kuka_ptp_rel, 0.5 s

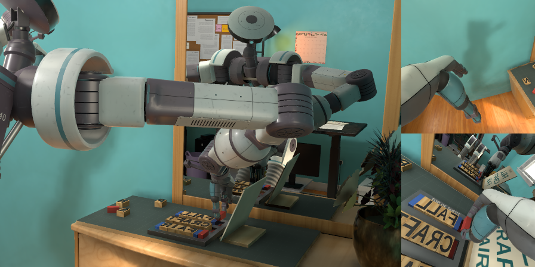R joints 115 72 -117 113 37 -50 79, 670 -414 79, 0 -1 -100, 98 -20 0, 23, tips 21 27 153, 22 87 155, 9 55 79. L joints 98 57 -41 114 65 -99 43, 702 304 485, 0 0 -100, -100 0 0, 119, tips 22 14 152, 30 -130 154, 6 -130 154. Torso joints 447. Camera -969 -748 649, 95 24 -17, 25 -97 3

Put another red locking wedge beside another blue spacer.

R: PTP_REL {A1 -1.99, A2 -0.86, A3 0.40, A4 -0.69, A5 -2.81, A6 0.19, A7 3.28}
R: GRIP(7.8)
L: PTP_REL {A1 0.01, A2 0.02, A3 0.02, A4 0.05, A5 0.02, A6 -0.02, A7 0.03}
